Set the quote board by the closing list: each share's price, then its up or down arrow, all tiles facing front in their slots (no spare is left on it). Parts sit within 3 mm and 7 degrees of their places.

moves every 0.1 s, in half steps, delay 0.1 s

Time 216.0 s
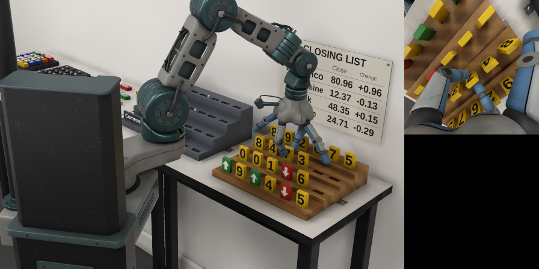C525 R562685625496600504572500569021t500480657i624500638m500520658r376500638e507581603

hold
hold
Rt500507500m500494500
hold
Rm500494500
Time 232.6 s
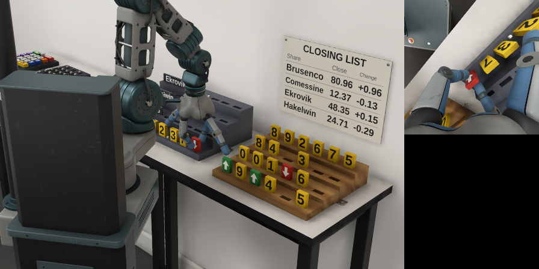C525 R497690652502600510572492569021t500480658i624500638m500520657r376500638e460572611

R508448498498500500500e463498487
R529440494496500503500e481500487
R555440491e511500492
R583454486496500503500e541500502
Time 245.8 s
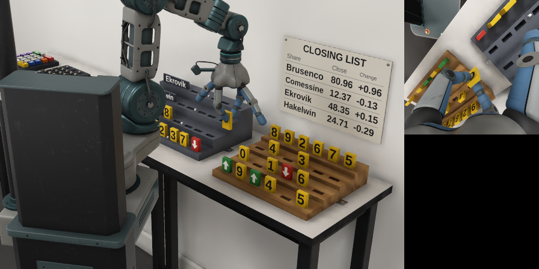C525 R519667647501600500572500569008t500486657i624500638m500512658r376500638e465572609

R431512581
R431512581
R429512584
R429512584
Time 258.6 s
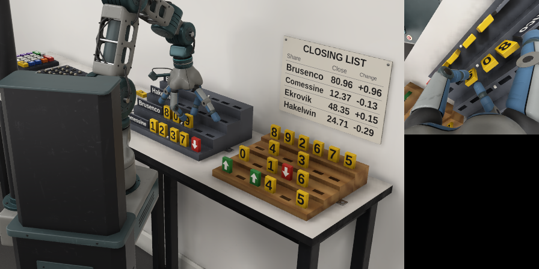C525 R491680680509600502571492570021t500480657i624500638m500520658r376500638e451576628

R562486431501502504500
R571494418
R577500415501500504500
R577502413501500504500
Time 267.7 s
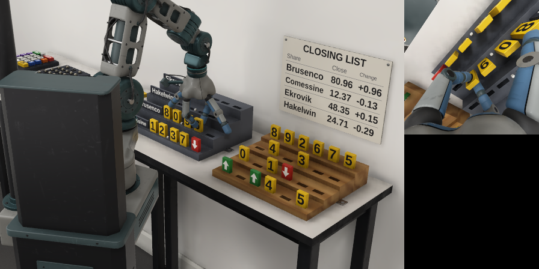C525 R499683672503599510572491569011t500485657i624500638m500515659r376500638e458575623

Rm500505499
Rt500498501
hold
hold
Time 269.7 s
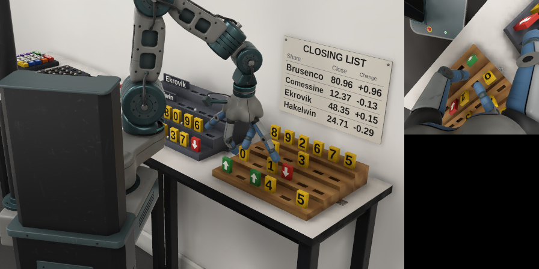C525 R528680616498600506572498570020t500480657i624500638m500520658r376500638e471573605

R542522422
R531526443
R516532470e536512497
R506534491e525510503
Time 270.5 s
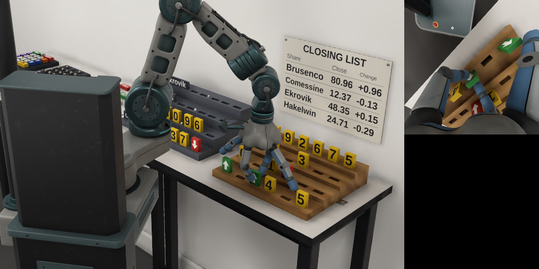C525 R537691601496600504572500570020t500480657i624500638m500520658r376500638e487575600

hold
hold
Rt500506500m500494500
hold
Rm500494500
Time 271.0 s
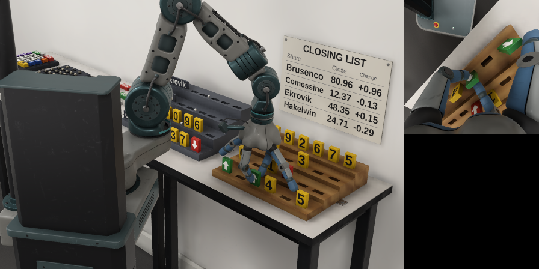C525 R537691601496600504572500570019t500481658i624500638m500519658r376500638e488576600

Rm500496500
Rm500495500
Rt500502500m500493499
Rt500503499m500493498
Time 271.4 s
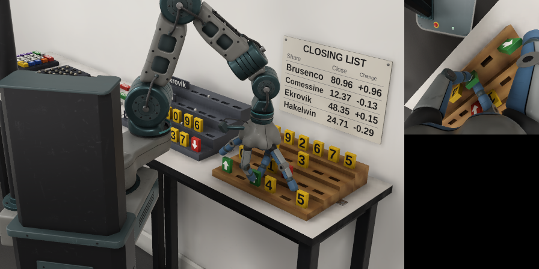C525 R537691601496600504572500570010t500485658i624500638m500514658r376500638e488576600

Rt500504499m500492497
Rt500505498m500491496
Rt500506497m500492496
hold
hold
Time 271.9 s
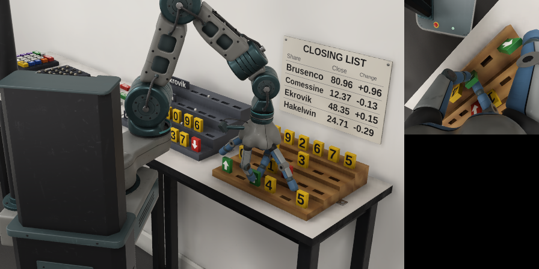C525 R537691601496600504572500570008t500485658i624500638m500512659r376500638e488575600

hold
R500486500
R498470502
R493456514
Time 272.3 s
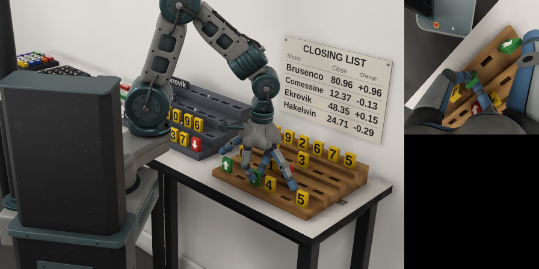C525 R537690601496600504572500570008t500486658i624500638m500512659r376500638e487575600

R484452532
R472458563500500500500
R460468587
R454478599
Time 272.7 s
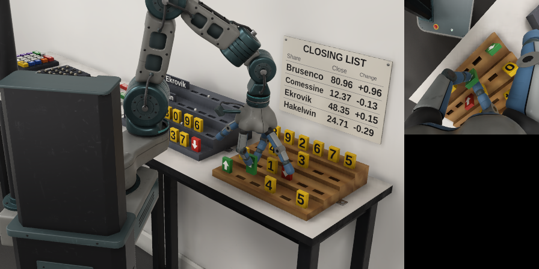C525 R534681608497600504572500570008t500486658i624500638m500512659r376500638e477573603

R453484599
R453488601
R453488601
R453488601
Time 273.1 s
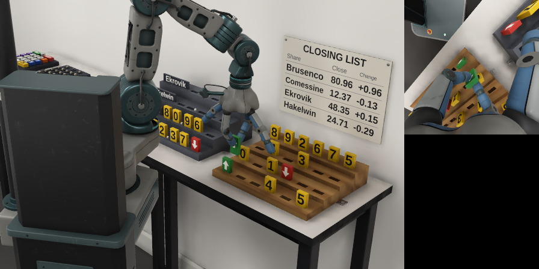C525 R523677629497600503572500569008t500486658i624500638m500512659r376500638e468573609

R453490601
R456492596
R460494587
R467498570
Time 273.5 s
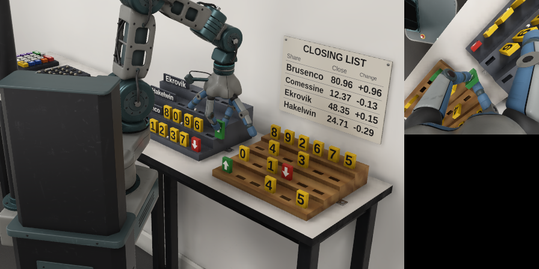C525 R513675651497600503572500569008t500486658i624500638m500512659r376500638e463573615

R476506552
R487514527
R496520509
R500514500
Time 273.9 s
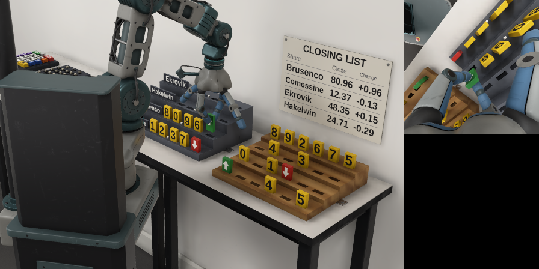C525 R508676662497600503572500569008t500486658i624500638m500512659r376500638e462574619

hold
hold
R502506500
R502512502
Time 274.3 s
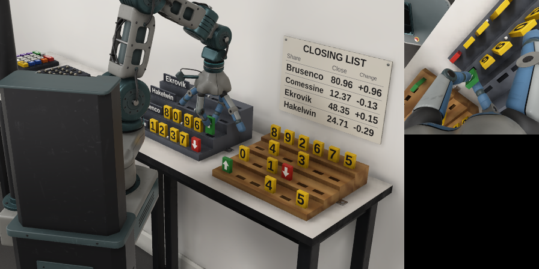C525 R508678662496600504572500570008t500486658i624500638m500512659r376500638e463575620

R502514502
R502516502
R500518500
R500518500
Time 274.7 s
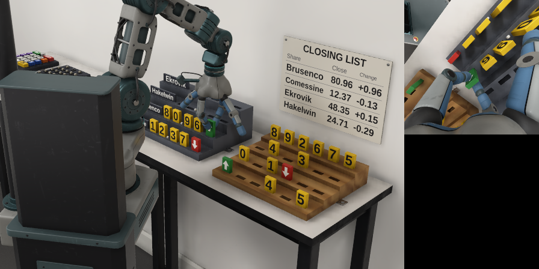C525 R508681663496600504572500570008t500486658i624500638m500512659r376500638e465575621

R500512500
R500504500
hold
hold
R500502500t500501500m500499499
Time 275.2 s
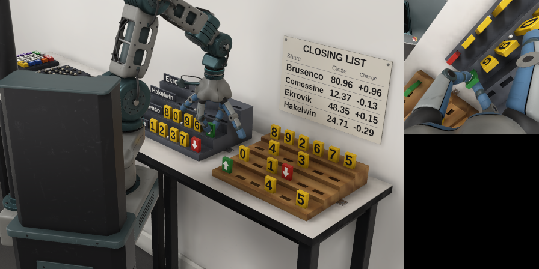C525 R508683663496600504572500570008t500486658i624500638m500512659r376500638e466576622

Rt500501500m500500499
Rt500499500m500501500
Rt500497500m500503500
Rt500495500m500504500
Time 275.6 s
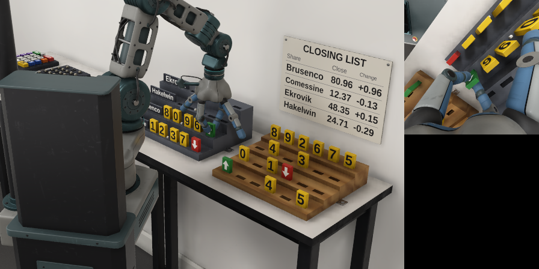C525 R508683663496600504572500570010t500485658i624500638m500514659r376500638e466576622

Rt500492499m500508499
Rt500497499m500505499
hold
hold
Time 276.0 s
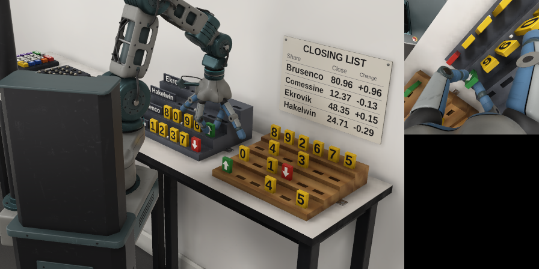C525 R508683663496600504572500570022t500479657i624500638m500520658r376500638e466576622

R500486500
R502468498
R506450489
R513444475
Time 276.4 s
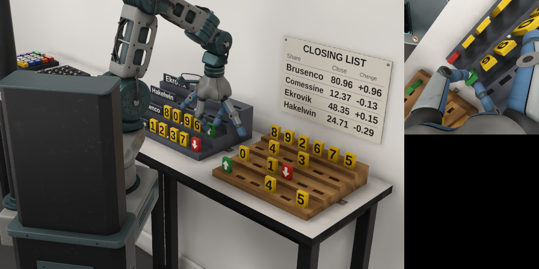C525 R508680662497600504572500570022t500480657i624500638m500521658r376500638e465575621

R528452447
R541468420498500498500
R550492404
R552510402
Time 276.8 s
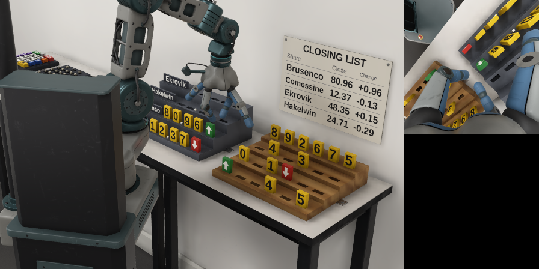C525 R514670652497600504572499570022t500480657i624500638m500521658r376500638e462573614

R554520402498500498500
R552522402
R552522402496502499500
R552522402496502499500
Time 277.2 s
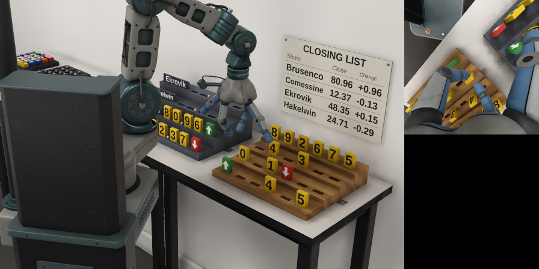C525 R525673631498600503572499570022t500480657i624500638m500521658r376500638e467573609

R552522402498500498500
R551522400
R552522402498500498500
R551524406497500496500
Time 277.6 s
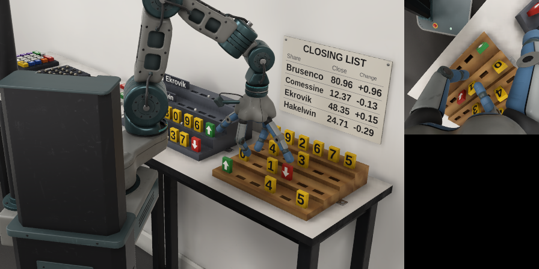C525 R536678610498600502572500570022t500480657i624500638m500521658r376500638e478573603

R543526418
R534530434
R519534464
R506536489
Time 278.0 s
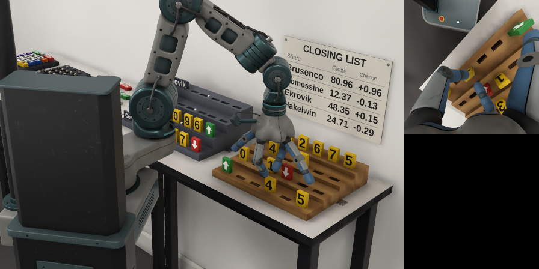C525 R546684592500600501572500570022t500480657i624500638m500521658r376500638e489575597

R500530502
R498522502
hold
hold
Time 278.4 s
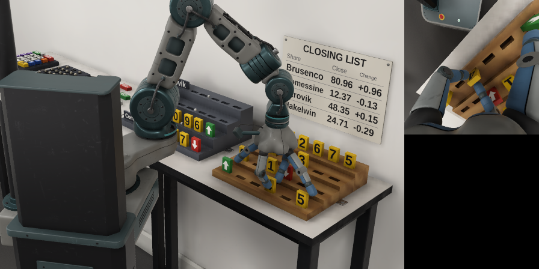C525 R547691591500600501572500570022t500480657i624500638m500521658r376500638e494576596

R500500500
hold
Rt500507500m500494500
hold
Rm500494500
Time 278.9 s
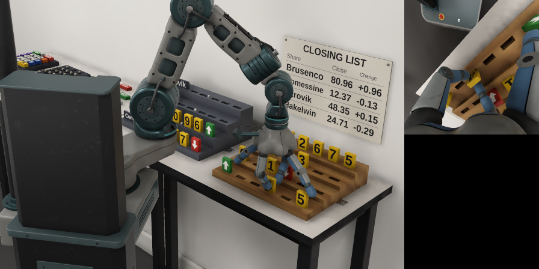C525 R547691591500600501572500570016t500483657i624500638m500518658r376500638e494577596

Rt500502500m500495499
Rm500495499
Rm500493499
Rt500502500
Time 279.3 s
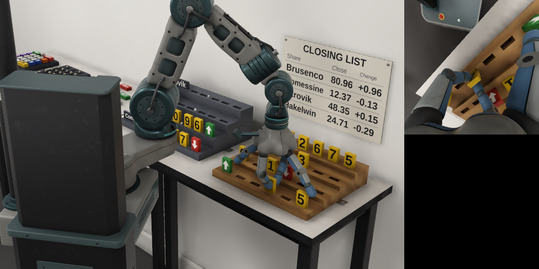C525 R547691591500600501572500570010t500486658i624500638m500514658r376500638e494577596

Rm500493499
Rt500504499m500492497
Rt500505498m500492496
Rt500506496m500495497
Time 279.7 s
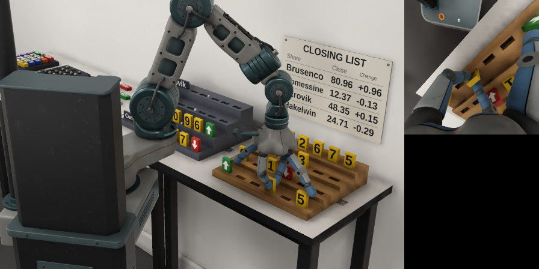C525 R547691591500600501572500570008t500485659i624500638m500512659r376500638e494576596

hold
hold
hold
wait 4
R498486500
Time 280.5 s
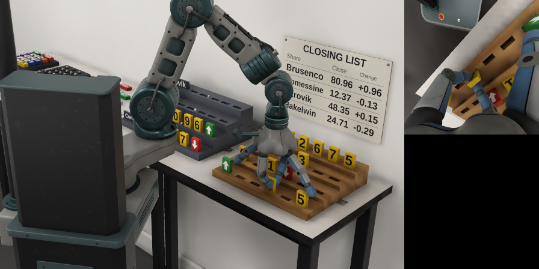C525 R547691591500600501572500570008t500486657i624500638m500513659r376500638e494576596

R498470500
R495452507
R490440520
R477440549
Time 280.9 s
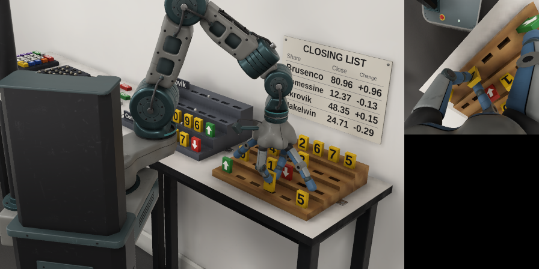C525 R546685591500600501572499570008t500486657i624500638m500513659r376500638e490575596

R464448576
R455462593
R452474597
R452482597
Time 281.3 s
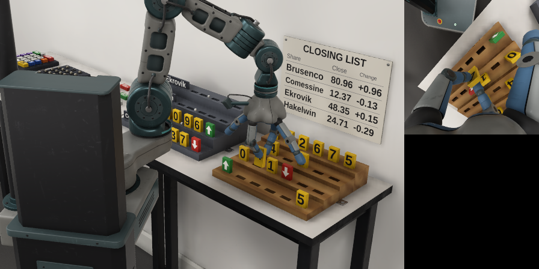C525 R539674605500600500572499570008t500486657i624500638m500513659r376500638e477573602

R452484597
R453486599
R453486599
R453484599
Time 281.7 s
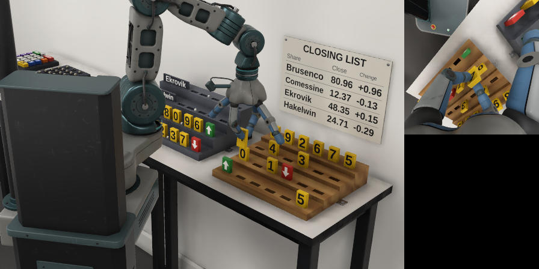C525 R529670626500600500572500569008t500486657i624500638m500513659r376500638e467573607

R453484599500500500500
R453484599
R453486599
R452486597
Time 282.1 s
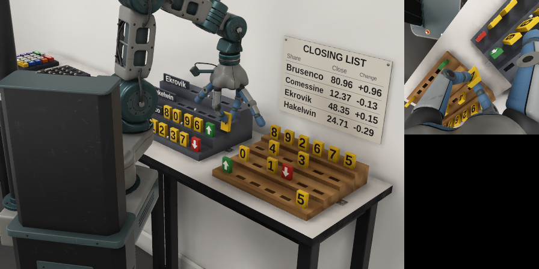C525 R519667648501600499572500569008t500486657i624500638m500513659r376500638e462573613

R453484599
R453484599
R453486599
R453488599
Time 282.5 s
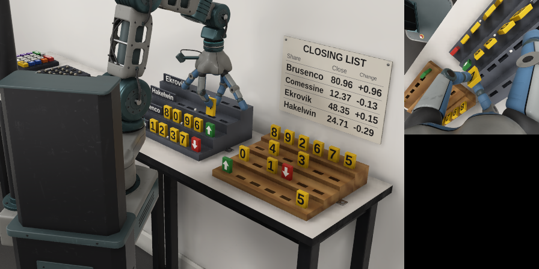C525 R508664669500600499572500569008t500486657i624500638m500513659r376500638e460574621

R452490597
R455498593
R462508583
R471524561
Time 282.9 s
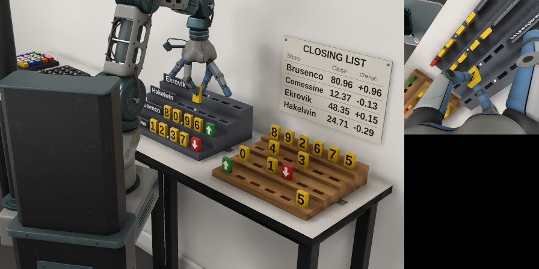C525 R498662690500600499572500569008t500486657i624500638m500513659r376500638e460578631

R482534534
R495532513
R501526504
R500516500
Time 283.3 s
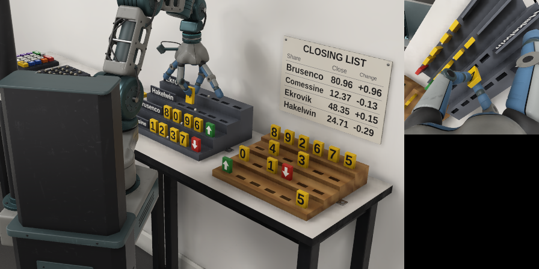C525 R493668699500600500572500569008t500486657i624500638m500513659r376500638e460581638

hold
hold
hold
hold
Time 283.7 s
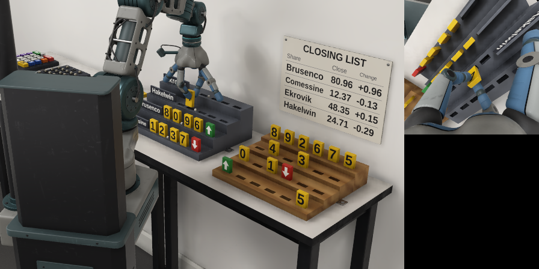C525 R493670699500600500572500569008t500486657i624500638m500513659r376500638e461581639

hold
R502498500
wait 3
R500504500504500497500
R500506500507500495500e482496491
R498506498509500494500
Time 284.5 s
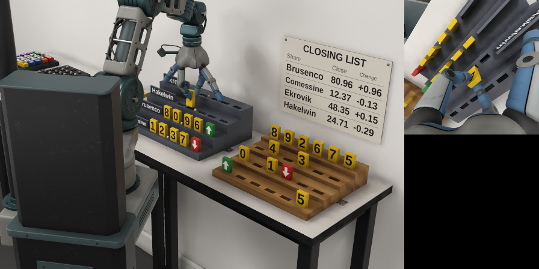C525 R494670699501600501572499569008t500486657i624500638m500513659r376500638e460581638

R498508500509500492500
R502512500505500495500
R500514500
R498518500
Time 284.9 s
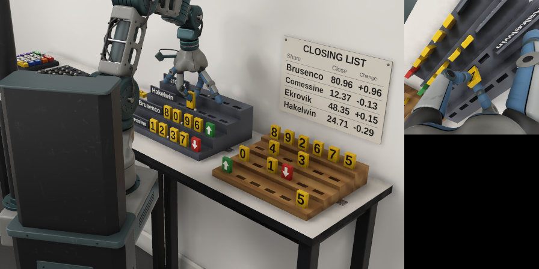C525 R494672699505600507572492569008t500486657i624500638m500513659r376500638e457580636

R498518500
R500512500
hold
hold
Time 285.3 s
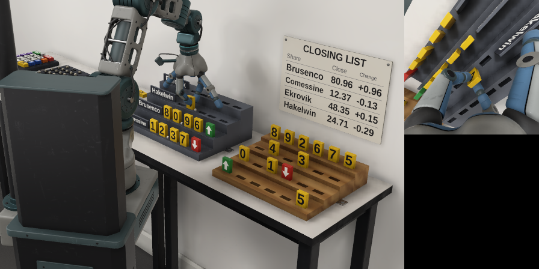C525 R493675699505600507572492569008t500486657i624500638m500513659r376500638e457581637

hold
R500500500t500500501m500499499
R500502500t500500499m500501500
Rt500498500m500502500
Rt500496500m500504500
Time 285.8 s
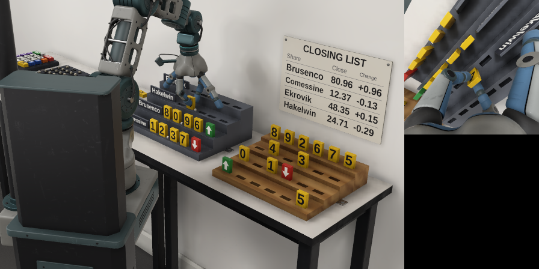C525 R493675699505600507572492569010t500486657i624500638m500515659r376500638e458581637

Rt500492500m500508499
Rt500494500m500506499
Rt500498500m500503499
R500498500m500500499
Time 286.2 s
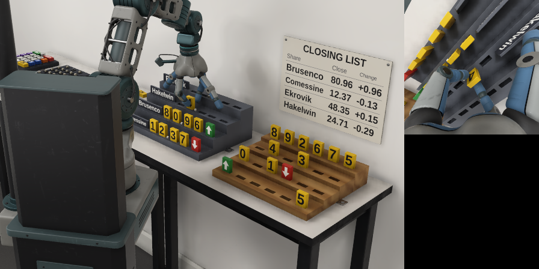C525 R493676699505600507572492569023t500479657i624500638m500521658r376500638e458581637

R500486500
R502472498
R514458489
R528452476
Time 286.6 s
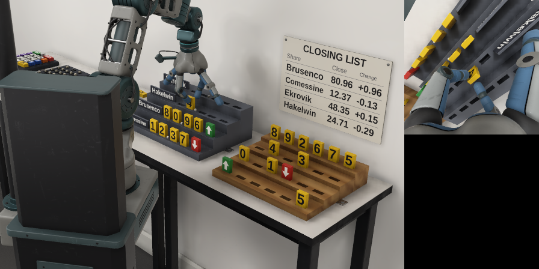C525 R494672698505600507572492569022t500480657i624500638m500520658r376500638e457580636

R553460457500500502500
R574476440499500504500
R584492432
R586502432
